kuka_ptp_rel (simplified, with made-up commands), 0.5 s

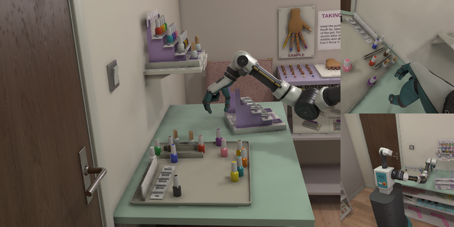R joints 53 37 81 45 -92 -15, 611 -445 138, 3 2 -100, 97 23 4, 50, tips 15 14 124, 23 79 125, 6 79 126, -10 40 66, -21 39 59. Torso joints 248. Base. Camera 486 1245 691, 18 -93 -31, -98 -16 -8

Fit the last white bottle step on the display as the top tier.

PTP_REL {A1 0.17, A2 -0.22, A3 -0.15, A4 -0.27, A5 -0.06, A6 -0.08}
SET_base({forward -0.2, left 3.3, turn_left 5.76})
